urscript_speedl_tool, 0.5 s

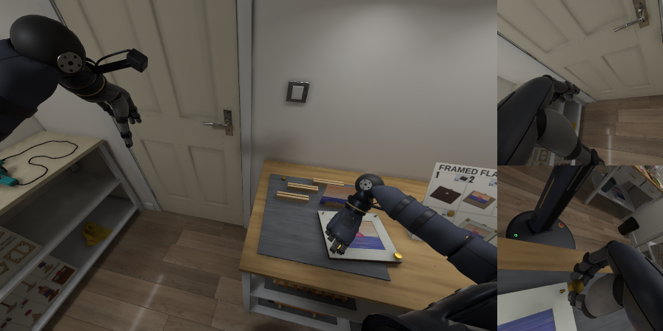R 295 602 281, 0 100 1, -67 1 -74, 13, tips 15 32 124, 24 60 125, 6 60 125, -10 43 56, -22 42 51. L -295 245 412, 0 100 0, 29 0 -96, 96, tips 15 12 123, 21 -106 124, 4 -106 125, -13 -107 122, -28 -104 102. Base. Camera 686, 0 66 75, 100 0 0

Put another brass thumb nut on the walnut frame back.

speedl(in_tool([0.003, 0.002, 0.009, 0.00, 0.00, -0.02]), a=5) # right
rq_move(255) # right
set_thumb([0.000, 0.000, 0.000]) # right
set_index([0.000, 0.000, 0.000]) # right
set_middle([0.000, 0.000, 0.000]) # right
set_ring([0.000, 0.000, 0.000]) # right
set_little([0.000, 0.000, 0.000]) # right
speedl(in_tool([0.000, 0.000, 0.000, 0.00, 0.00, 0.00]), a=5) # left
rq_move(0) # left
set_thumb([0.000, 0.000, 0.000]) # left
set_index([0.000, 0.000, 0.000]) # left
set_middle([0.000, 0.000, 0.000]) # left
set_ring([0.000, 0.000, 0.000]) # left
set_little([0.000, 0.000, 0.000]) # left
set_base([0.000, 0.000, 0.000])
